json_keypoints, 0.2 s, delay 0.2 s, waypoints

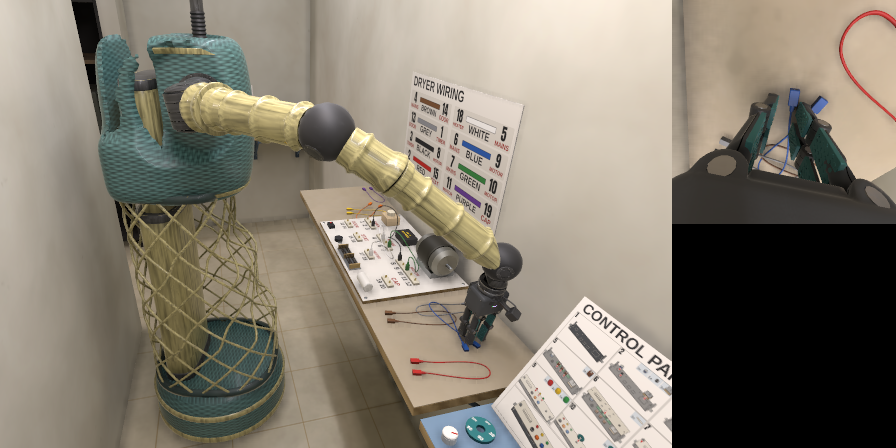R 830 -591 878, -6 15 -99, -93 -37 0, 26. Base. Camera 442 -1426 1589, 3 89 -45, 100 -2 3
{"arm": {"points": [836.5, -609.0, 996.1, 850.9, -582.9, 877.7, 808.4, -599.8, 877.6]}, "base": [0.0, 0.0, 0.000]}

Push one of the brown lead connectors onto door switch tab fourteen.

{"arm": {"points": [835.8, -609.0, 989.5, 850.4, -583.1, 871.0, 807.7, -599.7, 871.0]}}
